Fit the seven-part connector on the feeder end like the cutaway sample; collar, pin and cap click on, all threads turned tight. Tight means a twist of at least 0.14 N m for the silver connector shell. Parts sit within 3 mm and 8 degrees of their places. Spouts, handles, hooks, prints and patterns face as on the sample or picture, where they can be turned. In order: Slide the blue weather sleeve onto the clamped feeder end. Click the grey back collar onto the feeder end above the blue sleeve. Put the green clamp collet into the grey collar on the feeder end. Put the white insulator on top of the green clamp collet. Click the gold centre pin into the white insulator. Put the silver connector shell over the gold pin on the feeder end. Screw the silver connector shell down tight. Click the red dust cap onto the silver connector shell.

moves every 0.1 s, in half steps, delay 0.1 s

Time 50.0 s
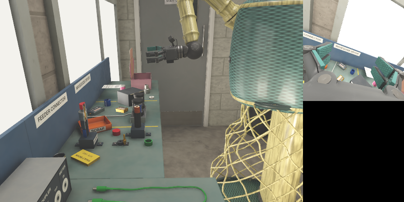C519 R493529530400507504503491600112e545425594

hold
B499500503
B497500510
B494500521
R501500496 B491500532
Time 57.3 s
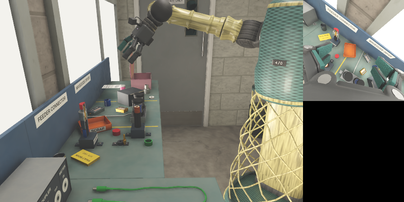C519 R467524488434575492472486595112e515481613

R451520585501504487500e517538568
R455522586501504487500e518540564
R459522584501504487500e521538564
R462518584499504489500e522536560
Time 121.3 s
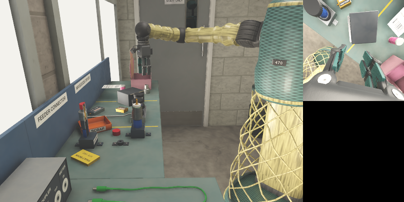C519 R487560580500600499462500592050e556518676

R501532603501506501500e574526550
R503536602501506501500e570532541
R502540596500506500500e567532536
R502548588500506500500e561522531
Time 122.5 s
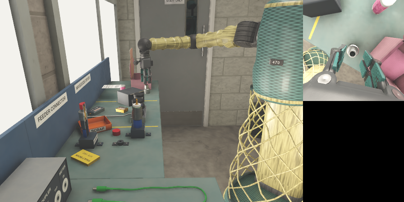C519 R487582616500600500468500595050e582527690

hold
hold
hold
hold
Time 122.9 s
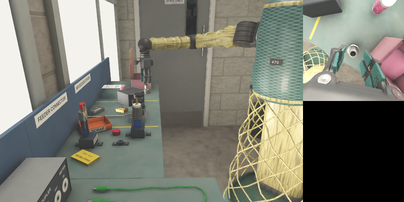C519 R487582616500600500469500595050e582527690

hold
hold
hold
R500504500
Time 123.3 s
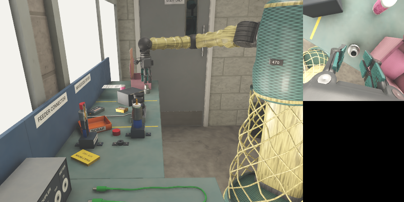C519 R488581615500600500468500595050e582527690

hold
hold
hold
R499514501
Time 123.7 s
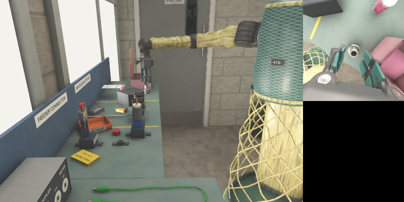C519 R488582615500600500468500595050e582527690

R499526501
R499536501
R501542501
R501536501
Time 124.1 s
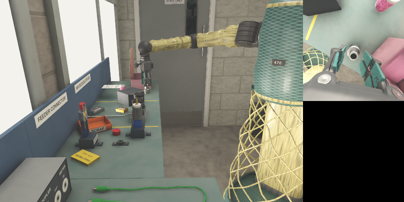C519 R488589615500600500468500595050e582527690

R500524500
R500510500
R500502500
hold
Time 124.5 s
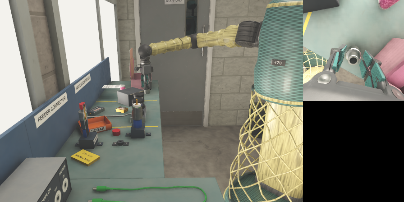C519 R487592616500600500468500595050e581527690

hold
hold
hold
hold
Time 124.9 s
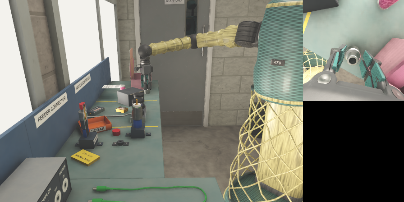C519 R487592616500600500468500595050e581527690

R505496497
hold
R504496496
hold
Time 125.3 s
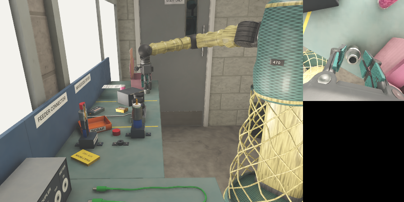C519 R487592616500600500468500595050e582527690

hold
R503500497500500500460
R503500497500500500460
R503500497500500500460
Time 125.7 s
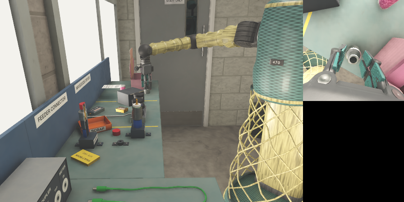C519 R488591616500600500468500595032e582527690

R501500499500500500468
hold
hold
R501498499
R501490499
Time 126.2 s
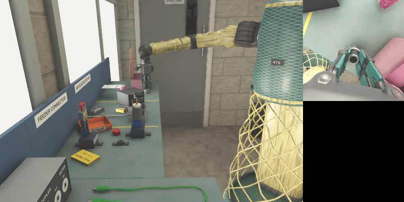C519 R488591616500600500468500595025e582527690

R500476497500498500500
R501452490500494500500
R502432477500492500500
R500420457500488500500
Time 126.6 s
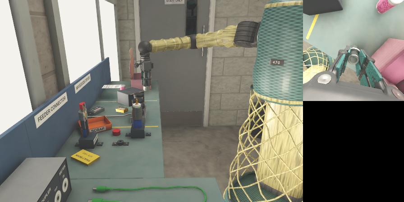C519 R487582614500600500465500594025e581527690

R501418439501484499500
R501422423503482500500
R501430412500482500500
R503442406500482500500
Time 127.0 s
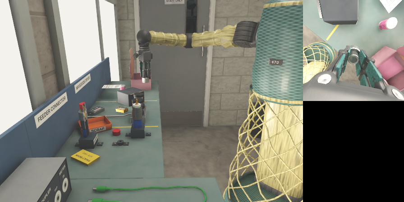C519 R487566599500600500453500588025e569523684

R503448401500480500500
R502454399500478500500
R500458398500478500500
R500464398500478500500
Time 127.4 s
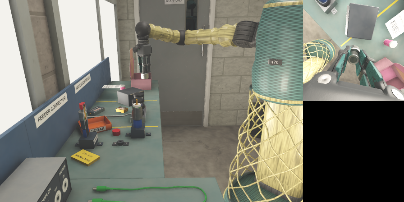C519 R487556578500600501440500580025e553515674

R499468400500476500500
R499472400499476499500
R497476398497476500500
R497480398497476500500
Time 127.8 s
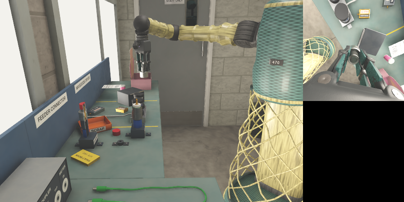C519 R486549555500600500426500567025e539506660

R496482400500476500500
R495484401500476500500e450476433
R493486403497476500500e454478432
R495490404497478500500
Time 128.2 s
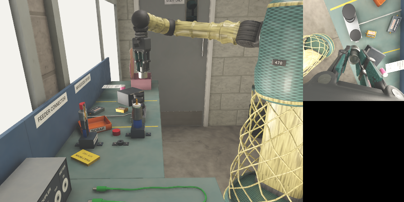C519 R486545531500600501415500553025e526499644

R493490403499478499500
R496492400500478500500
R500492392499480501500
R503492392499480501500
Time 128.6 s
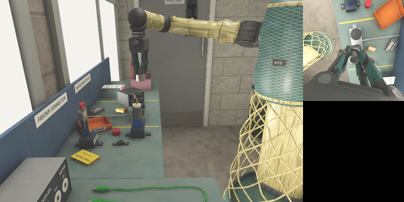C519 R484544509501600500408500538025e517492624

R501492394499480501500
R499498397499482501500e471488407
R496504402500484500500
R496508411500488500500
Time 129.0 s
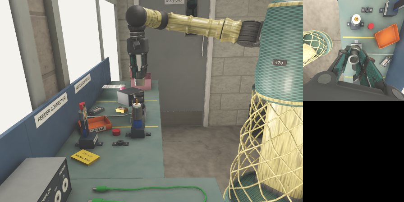C519 R484544487501600501403501525025e510489603

R498508421499490501500
R501508439
R500510457499498501500
R498510472
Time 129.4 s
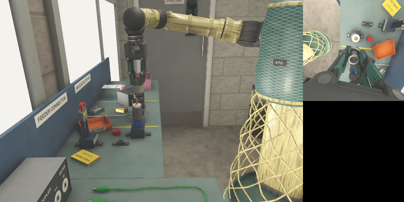C519 R484547472500600500402500520025e508488590

R498508485
R501500493
hold
R503496500
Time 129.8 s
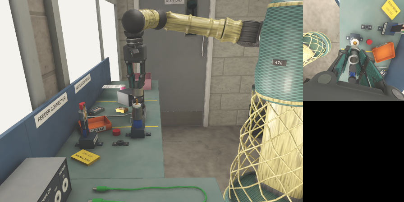C519 R483548470500600500402500520025e507488588

hold
hold
hold
hold
R500498503
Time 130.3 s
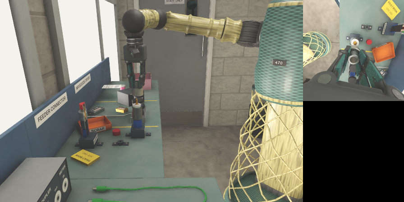C519 R483548470500600500402500520025e507488588

R500498503
hold
hold
hold
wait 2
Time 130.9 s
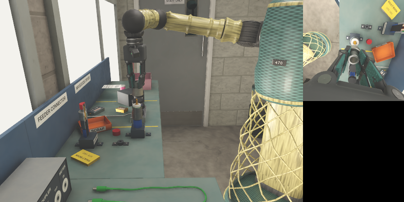C519 R483548471500600500402500520025e507488588

R499498489
R499500477
R498506469
R498512469
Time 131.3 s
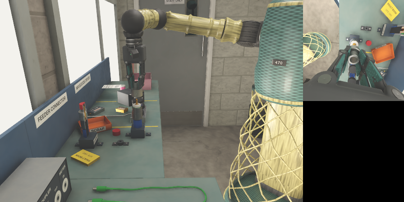C519 R482549467500600500402500520025e507488584

R500522482
R503532494
R501534501e497520503
R501530501e497520503
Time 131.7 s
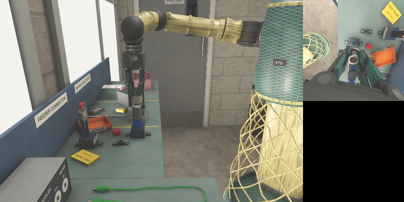C519 R482556464500600500402500520025e506491581

R501526499
R501520499
R503516500
R501514501499504501500
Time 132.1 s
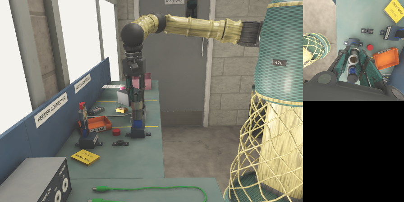C519 R482561464500600500402500520025e506493581

R501506501500526500500
R501502499500552500500
R501502499500578500500
R501502499500596500500e500500500
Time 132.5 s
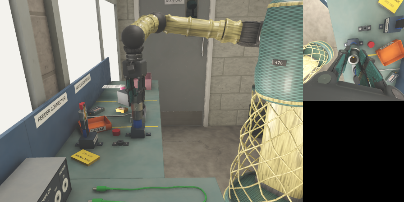C519 R482562464500600500416500554025e506492581

R501502499501602501500
R501502499501602501500
R501502499501604501500
R501502499501604501500e501492499
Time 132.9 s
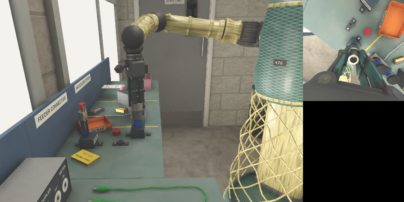C519 R482562464500600499478501597025e506491581

R501502499501604501500
R501502499501604501500
R501500499501602501500e501492496
R501500499503604500500
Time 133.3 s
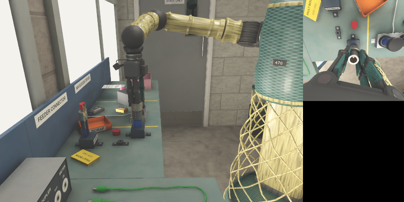C519 R482562464500600499553501585025e507489581

R501500499503604500500
R501500499503600500500e501492493
R501500499503584500500
R501500499503566500500
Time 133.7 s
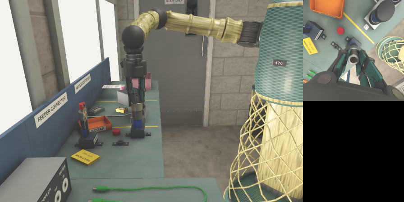C519 R482562464500600499596500528025e507487581

R501500499503538500500
hold
hold
R501502499501500499512
